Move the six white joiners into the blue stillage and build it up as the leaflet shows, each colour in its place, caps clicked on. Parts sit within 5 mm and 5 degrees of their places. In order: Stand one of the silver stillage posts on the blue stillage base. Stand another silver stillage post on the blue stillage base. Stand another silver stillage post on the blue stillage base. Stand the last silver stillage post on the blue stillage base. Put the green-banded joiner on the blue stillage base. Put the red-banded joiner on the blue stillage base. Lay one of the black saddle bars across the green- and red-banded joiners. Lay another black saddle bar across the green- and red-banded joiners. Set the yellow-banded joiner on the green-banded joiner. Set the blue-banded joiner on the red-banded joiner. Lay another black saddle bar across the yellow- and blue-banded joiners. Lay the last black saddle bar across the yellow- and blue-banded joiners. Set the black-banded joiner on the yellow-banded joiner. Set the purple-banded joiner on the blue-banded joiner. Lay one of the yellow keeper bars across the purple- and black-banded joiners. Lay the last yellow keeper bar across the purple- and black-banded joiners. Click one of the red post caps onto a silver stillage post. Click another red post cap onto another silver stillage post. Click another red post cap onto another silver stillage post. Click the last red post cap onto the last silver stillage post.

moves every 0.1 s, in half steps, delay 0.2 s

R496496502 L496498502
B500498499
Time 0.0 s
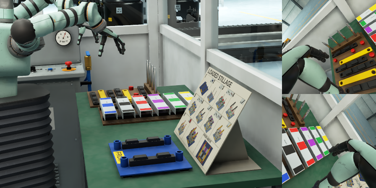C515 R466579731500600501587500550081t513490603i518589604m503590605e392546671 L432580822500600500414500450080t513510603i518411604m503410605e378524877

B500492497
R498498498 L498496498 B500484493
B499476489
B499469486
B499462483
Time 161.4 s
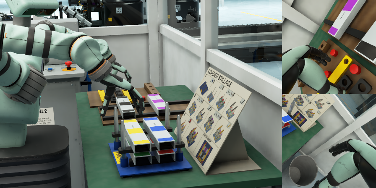C515 R483587551499600501599501516081t513490603i518589604m503590605e389531534 L468633821494599512401495491063t512499605i518423606m503422606e389561783

L488514587508490495500
L488512579506492494500
L491508566504494496500
L495504536504496498500
L499500508502498498500
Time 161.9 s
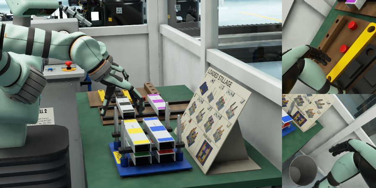C515 R483587551499600500599501516081t513490603i518589604m503590605e389531534 L465637843497599516401499484063t512499605i518423606m503422606e395571784

hold
hold
hold
hold
L500498496
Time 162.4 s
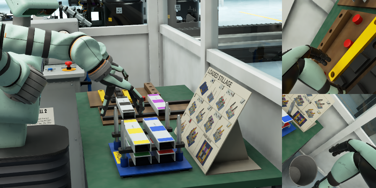C515 R483587551499600500599501516081t513490603i518589604m503590605e389531534 L465638846497599517402500482063t512499605i518423606m503422606e397575784

hold
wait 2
Lt500495500i500505500m501505500
Lt500490500i500510500m501511500
Lt500489500i500511500m500512500
Lt500490500i500511500m500512500
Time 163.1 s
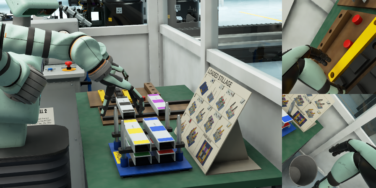C515 R483587551499600500599501516081t513490603i518589604m503590605e389531534 L465638846497599517402500482058t513496605i518426606m503425606e397575784

Lt500490500i500512500m500513500
Lt500490500i500513500m500513500
Lt500490500i500512500m500512500
Lt500489499i500507499m500507499
Lt500498499m500502499
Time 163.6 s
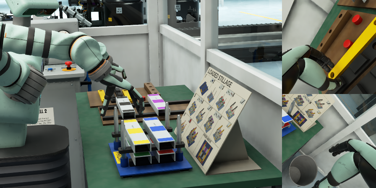C515 R483587551499600500599501516081t513490603i518589604m503590605e389531534 L465638846497599517402500482020t513479605i518446606m504447606e397575784

Lt501494498i500506498m500504498
Lt500497500i500501500m500501500
Lt500498501
Lt500498501
Lt500497499i500502500m500501500
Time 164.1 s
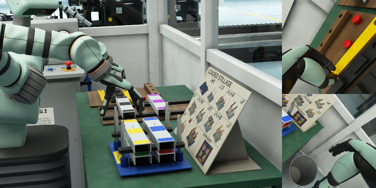C515 R483587551499600500599501516081t513490603i518589604m503590605e389531534 L465638846497599517402500482008t513472604i518452605m504451605e397575784

Lt501490497i500507498m500504499
Lt500499500i500499500m500499500
Li500497501m500499500
hold
hold
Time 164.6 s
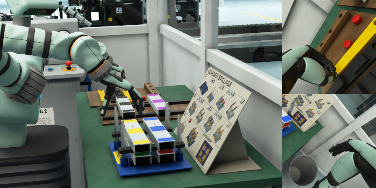C515 R483587551499600500599501516081t513490603i518589604m503590605e389531534 L465638846497599517402500482003t513468604i518452605m504452605e397575784

Lt500501500
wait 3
L498510498
L498526498
L498534498
L498534498
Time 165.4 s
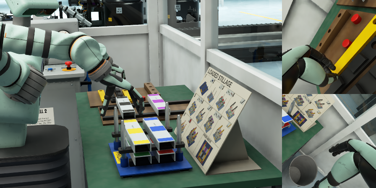C515 R483587551499600500599501516081t513490603i518589604m503590605e389531534 L465641846497599517402500483006t513470604i518451605m504451605e398577784

L498528496
L498520498e502522498
L498516498e502522498
L498512498
L500506498
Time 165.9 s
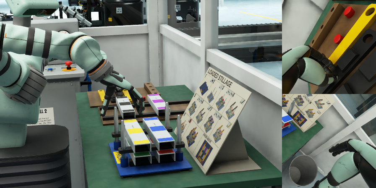C515 R483587551499600500599501516081t513490603i518589604m503590605e389531534 L465649845497599517402500482006t513470604i518451605m504451605e399582784

L502506500500500502500
L506506500
L510504501
L514504501i501496501
L514502503
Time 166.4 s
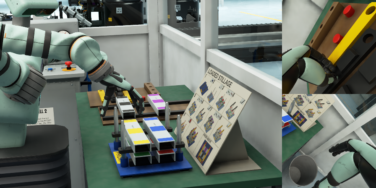C515 R483588551499600501599501516081t513490603i518589604m503590605e390531534 L467650846497599517402500482005t513471604i517454604m504451605e401584783

L508498501i501495502
L502490500t500500501
L498480500i500495502
L498470500i500498500
L498476498i500501499
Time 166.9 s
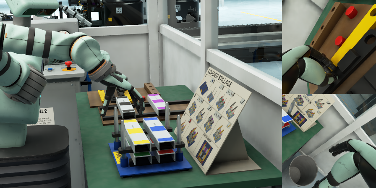C515 R483587551499600500599501516081t513490603i518589604m503590605e389531534 L469649846497599517402500482007t513471605i518450606m504451605e403585782

Lt500500499i500502499
hold
hold
L483494489494500498500t500503500i500498500m500497500
L464488477488500497500t500509500i500492500m500491500
L454484471484500497500t500513500i500487500m500486500
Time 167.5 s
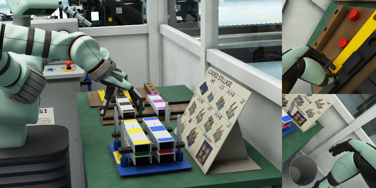C515 R483587551499600500599501516081t513490603i518589604m503590605e389531534 L469646846497599517402500482007t513470604i518450605m504451605e402582783

L456484469482500497500e452478502
L462486471484500497500e460486503
L470490478486500499500e466490498
L481492487
hold
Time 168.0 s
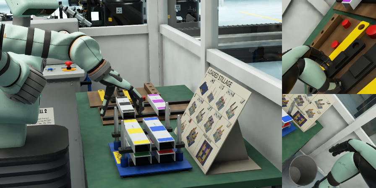C515 R483587551499600500599500516081t513490603i518589604m503590605e389531534 L458643838500600503402500482033t513483604i518438605m504437605e388575784

hold
hold
hold
hold
L498520498
L498542498
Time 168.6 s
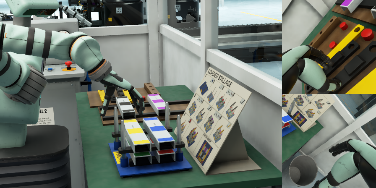C515 R483587551499600500599501516081t513490603i518589604m503590605e389531534 L457642837500600500402500482034t513484604i518437605m504437605e387575784

L498542498500500498500e500548500
L498532500e496546498
L496518500500500500500e502524498
hold
L500496498m500500501
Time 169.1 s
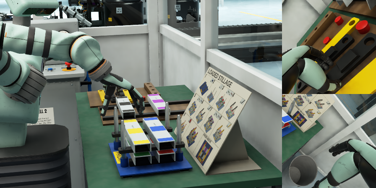C515 R483587551499600500599501516081t513490603i518589604m503590605e389531534 L456652837500600500402500482034t513484604i518437605m504437605e388585784

hold
hold
Lt500498500i500502500m500503500
R498498498 Lt500496500i500505500m500506500
Lt500496500
L500496498t500496500i500505500m500506499
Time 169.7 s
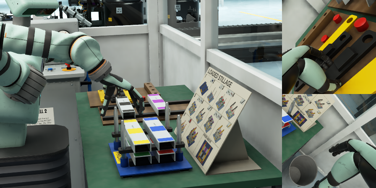C515 R483587551499600500599501516081t513490603i518589604m503590605e389531534 L456652837500600500402500482033t513484604i518438605m504438606e388585784

Lt500501500i500505500m500500499
Lt500494499i499503499m500503499
Lt501487497i499506498m500504498
Lt502481495i499509497m500506498
L498492500
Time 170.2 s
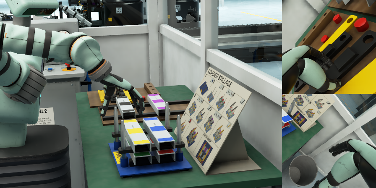C515 R483587551499600500599501516081t513490603i518589604m503590605e389531534 L457652837500600500402500482026t513482604i518443605m503443605e388585784

L498470498i500510497m500507498e492492501
L500446494500502500500t501483496e488470501
L506432474500510500500e482456501
L513430453500520500500e480458501
L523432433500528500500e484456497
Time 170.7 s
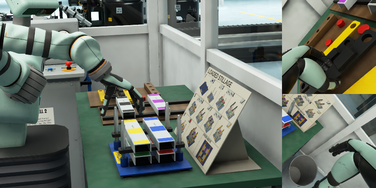C515 R483587551499600500599501516081t513490603i518589604m503590605e389531534 L457645836500600500401500484025t513481604i518443605m503443605e386581784

L528438418500534500500e486462497
L530442412498538500500e490478497
L530442412498538500500e494486498
L530442412498538498500e502482498
L530442412498538498500
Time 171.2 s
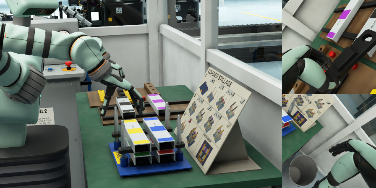C515 R483587551499600500599501516081t513490603i518589604m503590605e389531534 L464629816500600501401500513025t513481604i518443605m503443605e382570784

L530442412498538500500
L530442414498536500500
L528442414498536500500
L528440412498538500500
L530442412498538500500
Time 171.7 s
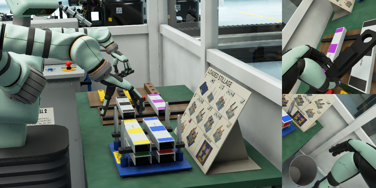C515 R483587551499600500599501516081t513490603i518589604m503590605e389531534 L473614793500600500411500546025t513481604i518443605m503443605e384566783

L530442412498538500500
L530442412500538500500
L530442414500536498500
L530444414498536498500
L528446412498536500500
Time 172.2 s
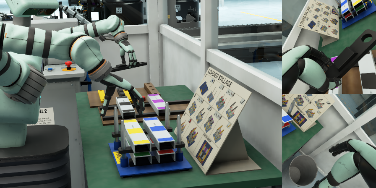C515 R483587551499600500599501516081t513490603i518589604m503590605e389531534 L482599769500600501433499575025t513481604i518443605m503443605e397571784

L527450408498534500500
L525456406498530500500
L523466401500526500500
L519474399500522498500
L515484399498516498500
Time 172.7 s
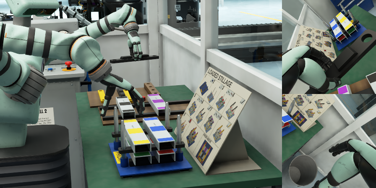C515 R483587551499600500599501516081t513490603i518589604m503590605e389531534 L491586741499600500462499593025t513481604i518443605m503443605e421573777

L514492397498512500500
L512502397498508500500
L508508396498506498500t500482495m501506498
L506512396
L505514398498502500500
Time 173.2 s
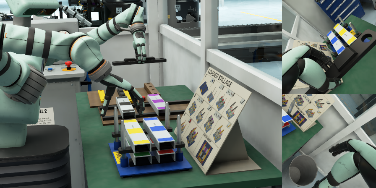C515 R483587551499600500599501516081t513490603i518589604m503590605e389531534 L495585715499600500473499596025t513481604i518443605m503443605e434573770

L505512398498502500500
L506512396498502498500
L505514398498502498500
L505514398
L505514398498502500500
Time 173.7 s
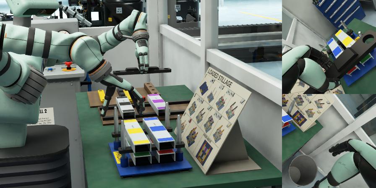C515 R483588551499600500599501516081t513490603i518589604m503590605e389531534 L497589686500600501476499597025t512480604i518443605m504442605e448576758

L505514398
L507514398496502498500e540516425
L507514398496502498500e536516418
L505514398
L505514398498502498500
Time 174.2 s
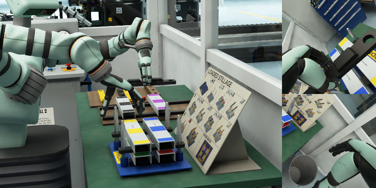C515 R483588551499600500599501516081t513490603i518589604m503590605e389531534 L500595654499600500478499598025t511480604i518443605m504442605e462578735

L505514400t503483495
L507514402498502500500
L507516406
L506522414
L504534442496500498500e498512448
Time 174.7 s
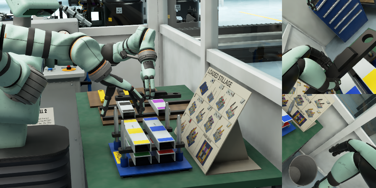C515 R483588551499600500599501516081t513490603i518589604m503590605e389531534 L502599628499600501481499598025t513480604i518443605m504442605e467577715

L502540470
L501526490
hold
hold
hold
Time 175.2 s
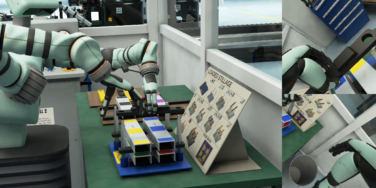C515 R483588551499600500599501516081t513490603i518589604m503590605e389531534 L503607617500600500481500598025t513480604i518443605m504442605e466580702

hold
hold
L498496506
hold
L496496506
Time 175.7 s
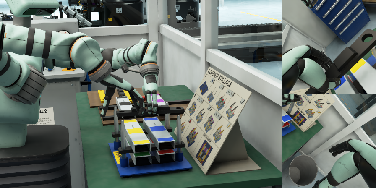C515 R483588551499600501599501516081t513490603i518589604m503590605e389531534 L503607617500600500481500598025t513480604i518443605m504442605e466580703

hold
hold
hold
L498508502500502496500
L500518502502502494500
L500520504
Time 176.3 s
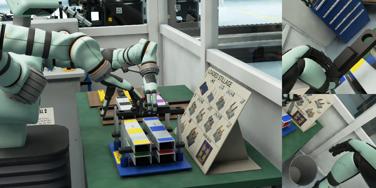C515 R483588551499600501599501516081t513490603i518589604m503590605e389531534 L503607617500600499481500598025t513480604i518443605m504442605e466580703

L498522502
L498530502
L496536502
L496548502
L498556502
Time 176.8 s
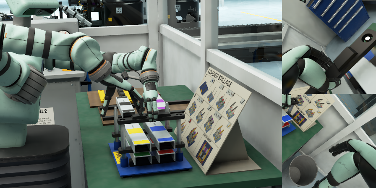C515 R483588551499600501599501516081t513490603i518589604m503590605e389531534 L503614617502600501482500598025t513480604i518443605m504442605e466585703

L498548502
L498532502
L496514502
L496502502
hold
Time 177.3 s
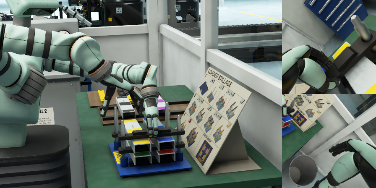C515 R483588551499600501599501516081t513490603i518589604m503590605e389531534 L503628617502600501482500598025t513480604i518443605m504442605e464593703

hold
Lt501487497i500508498m499505499
L498496502t500495500i500503500m500502500
Lt500501500i500499500m500499500
Lt500501500i500499500m501499500
Lt500501500i500498500m500498500
L498492504t500502500i500498500m500497500
L498466502t500503500i500497500m500497500
L496438506498498500500
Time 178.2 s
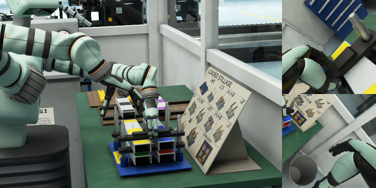C515 R483588551499600501599501516081t513490603i518589604m503590605e389531534 L503628617502600501482500598029t513482604i518441605m504441606e464593703

L492432529500494498500t500501500i500498500m500498500
L488440557500490498500
L486462583500486500500i500499500
L485484599502482500500
L482496605502480500500
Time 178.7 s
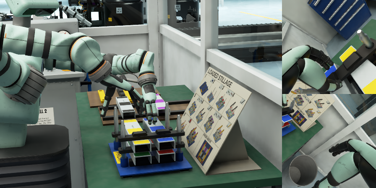C515 R483588550499600501599501516081t513490603i518589604m503590605e389531534 L502614626504600500476501597035t513485604i518438605m504437606e465586716

L482498605502480500500
L482498605502480500500i499499500
L480498605502482500500
L480500607502482500500
L482500607502480500500
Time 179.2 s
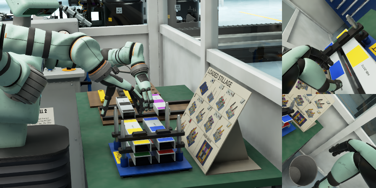C515 R483588551499600501599501516081t513490603i518589604m503590605e389531534 L498613654505600502458500591035t513485604i518437605m504437606e457585743

L482498607502480500500
L482498605502480500500
L482498605502480500500
L482498605502480500500
L482498605502480500500
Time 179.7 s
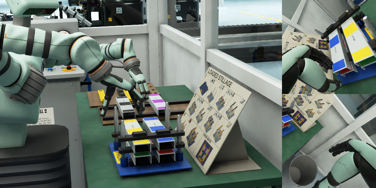C515 R483588551499600501599501516081t513490603i518589604m503590605e389531534 L494613680506600504443500582035t513485604i517436605m504437606e444584761

L482500607502480498500e420488550
L482500605502480498500
L482500605502480500500
L482502605502480500500
L484506603502480500500
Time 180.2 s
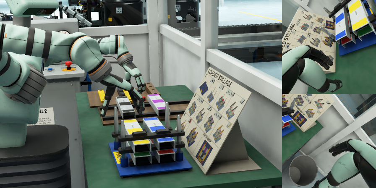C515 R483587551499600501599501516081t513490603i518589604m503590605e389531534 L489613709507600506429501570035t513485604i517436605m504437606e422579777

L484508603502482500500
L482510603504482498500
L483514601504480498500
L485516601502480500500
L485520599502480500500
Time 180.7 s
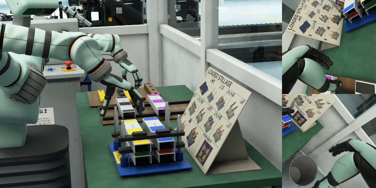C515 R483587551499600501599501516081t513490603i518589604m503590605e389531534 L485616738506599508417500556035t513485604i517436605m504437606e400569783

L483522599504480500500
L483522599504480500500
L483520599502480500500
L483520599502480500500
L485522599504480498500
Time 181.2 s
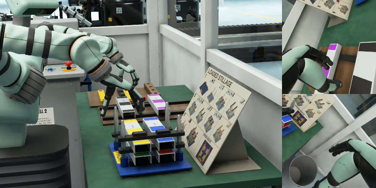C515 R483587551499600501599501516081t513490603i518589604m503590605e389531534 L481622766504599511408500539035t513485604i517436605m504437606e388560782

L485522599504480498500
L483522599504480500500
L483524599504480500500
L483522599504480500500
L483522599502480500500
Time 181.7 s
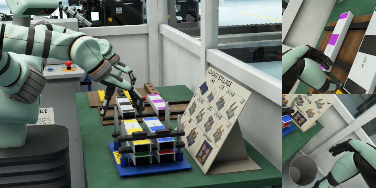C515 R483587551499600501599501516081t513490603i518589604m503590605e389531534 L476629797502599514402499519035t513485604i517436605m504437606e386561783

L485522599502480498500
L485524597504480498500
L485522597504480500500
L487520591504480500500
L488520585504482500500
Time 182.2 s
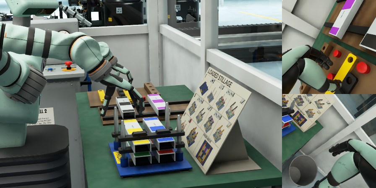C515 R483587551499600500599501516081t513490603i518589604m503590605e389531534 L472637825500599515400500500035t513485604i517436605m504437606e390574784

L489516573504484500500
L492512558504488500500
L496506532502494500500
hold
hold
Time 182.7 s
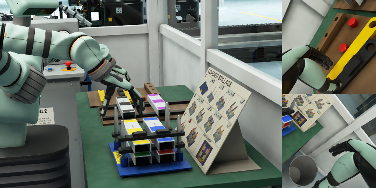C515 R483587551499600500599501516081t513490603i518589604m503590605e389531534 L469642846497599517401500486035t513485604i517436605m504437606e401585783

hold
hold
hold
L500496496
L500496494
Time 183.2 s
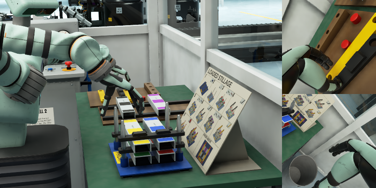C515 R483587551499600500599501516081t513490603i518589604m503590605e389531534 L469642846497599517401500486035t513485604i517436605m504437606e401585783

L500496496
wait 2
Lt500498500i500501500m500502499
Lt500493500i500507500m500508499
Lt500488500i500512500m500512500
Lt500489500i500512500m500511500
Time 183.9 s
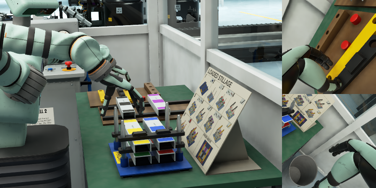C515 R483587551499600500599501516081t513490603i518589604m503590605e389531534 L469642846497599517401500486035t513484604i517436605m504437605e401585783

Lt500497500i500502500m499500500
Li500501500m500501500
Lt500497500i500503500m500503500
Lt501494498i500506498m500504499
Lt500499500i500502500m500501500
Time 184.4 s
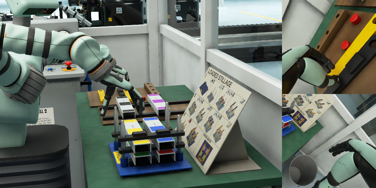C515 R483587551499600500599501516081t513490603i518589604m503590605e389531534 L469642846497599517401500486015t513475604i517447605m504447605e401585783

Lt500499500i500501500m500501500
Lt500494498i500504499m500502499
Lt500499500i500501500m500501500
Lt500496499i500503499m500501499
Lt500504502i500498501m500500501
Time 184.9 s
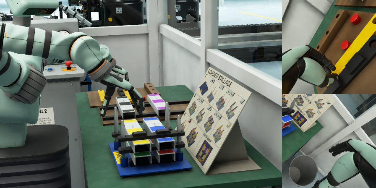C515 R483587551499600500599501516081t513490603i518589604m503590605e389531534 L469642846497599517401500486004t513469603i517453604m504451605e401585783

Lt500500501i501500500
Lt501494498i500504499m500502499
Lt500501500i500499500m500499500
L498498498t499502501m500499501
L498510498t499504501m500499501
L496524498
L496528498500498498500
L498524498
